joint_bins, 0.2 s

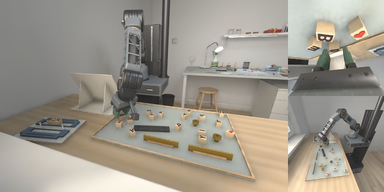R joints -18 50 90 -22 65 -29, 497 75 39, -24 -44 -87, 88 -48 0, 38. Torso joints 458. Base. Camera 996 361 312, -89 -31 -33, -32 95 -1

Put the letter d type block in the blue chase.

128 129 128 128 127 128 0 128 128 128 128
